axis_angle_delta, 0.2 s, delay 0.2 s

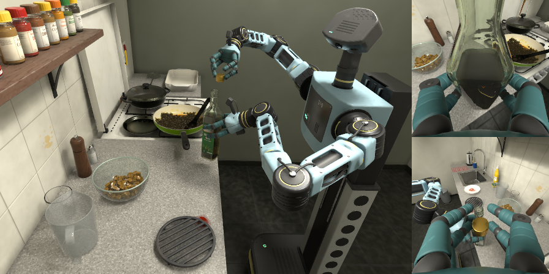R 466 -91 397, 35 85 -39, 93 -38 0, 22, tips 19 -19 131, 19 19 131, -19 21 131, -19 -21 131. L 487 -28 196, 76 -43 -49, -50 -87 -1, 54, tips 19 35 130, 19 -35 131, -19 -35 131, -19 35 131. Camera 546 878 713, -3 -85 -53, -100 1 4

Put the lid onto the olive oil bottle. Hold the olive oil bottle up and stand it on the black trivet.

right position: -0.2 0.2 0.0; gripper: 2.2; thumb: 0.0 0.0 0.0; index: 0.0 0.0 0.0; middle: 0.0 -2.0 -0.8; ring: 0.0 2.1 -0.8
left position: -0.1 0.2 0.2; rotation: 0.01 -0.98 -0.19 0.1; gripper: 3.9; thumb: 0.0 -3.3 -1.1; index: 0.0 4.9 -2.4; middle: 0.0 4.9 -2.4; ring: 0.0 -5.0 -2.3
